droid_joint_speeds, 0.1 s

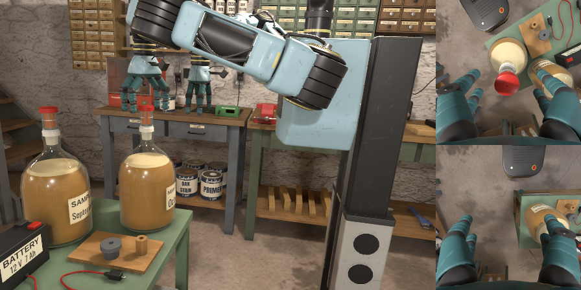R joints 141 45 -127 123 -60 76 153, 379 -161 329, 0 0 -100, 0 100 0, 112, tips 19 -66 131, 19 66 131, -19 66 131, -19 -66 131. L joints 110 14 -96 80 -71 92 125, 485 14 352, 0 0 -100, 49 87 0, 90, tips 19 53 131, 19 -53 131, -19 -53 131, -19 53 131. Torso joints 733. Base. Camera 123 810 487, 18 -95 -27, -98 -20 4

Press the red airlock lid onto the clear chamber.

[0.00, 0.00, 0.00, 0.00, 0.00, 0.00, 0.00, 0.00, 0.000, 0.000, 0.000, 0.000, 0.000, 0.000, 0.000, 0.000, 0.000, 0.000, 0.000, 0.000, 0.18, 0.02, 0.13, -0.12, 0.13, 0.24, -0.07, 0.19, 0.000, 0.000, 0.000, 0.000, 0.000, 0.000, 0.000, 0.000, 0.000, 0.000, 0.000, 0.000, 0.000, 0.000, 0.000, 0.00]
